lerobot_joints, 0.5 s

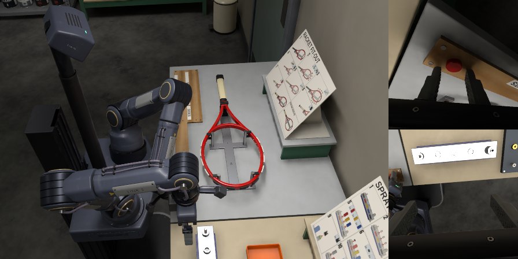R joints -46 -14 -43 88 -30 103 -3, 307 -388 345, 0 0 -100, 0 -100 0, 110. L joints -42 64 33 106 -72 72 -31, 291 -114 24, 40 22 -89, -48 88 0, 36. Torso joints 521. Base. Camera 322 -901 1231, 2 70 -72, 100 -5 -3
{"right_j1.pos": -45.7, "right_j2.pos": -14.2, "right_j3.pos": -43.0, "right_j4.pos": 87.5, "right_j5.pos": -30.5, "right_j6.pos": 102.6, "right_j7.pos": -3.1, "right_grip.pos": 100, "left_j1.pos": -41.9, "left_j2.pos": 64.0, "left_j3.pos": 32.9, "left_j4.pos": 106.4, "left_j5.pos": -71.7, "left_j6.pos": 72.4, "left_j7.pos": -31.3, "left_grip.pos": 33, "t1.pos": 521.3, "forward.pos": 0.0, "left.pos": 0.0, "turn_left.pos": 0.0}

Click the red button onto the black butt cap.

{"right_j1.pos": -45.7, "right_j2.pos": -14.2, "right_j3.pos": -43.0, "right_j4.pos": 87.5, "right_j5.pos": -30.4, "right_j6.pos": 102.6, "right_j7.pos": -3.1, "right_grip.pos": 100, "left_j1.pos": -42.1, "left_j2.pos": 64.8, "left_j3.pos": 32.3, "left_j4.pos": 106.5, "left_j5.pos": -72.3, "left_j6.pos": 71.7, "left_j7.pos": -30.6, "left_grip.pos": 0, "t1.pos": 521.3, "forward.pos": -0.1, "left.pos": -0.1, "turn_left.pos": 0.0}
